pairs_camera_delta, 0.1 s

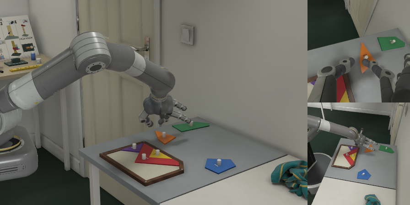R 9 76 2041, -6 56 82, 97 -18 19, 20, tips 0 -24 175, 30 124 157, 0 20 177, -30 124 157. Camera 812, 0 -95 -32

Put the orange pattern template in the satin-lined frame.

position x=+22 y=-3 z=+25 rotation rx=+0.4 ry=+5.8 rz=+1.6 grip=-6 thumb thumb_x=+0 thumb_y=+3 thumb_z=+0 index index_x=+0 index_y=+0 index_z=+0 middle middle_x=+0 middle_y=-2 middle_z=+0 ring ring_x=+0 ring_y=+0 ring_z=+0
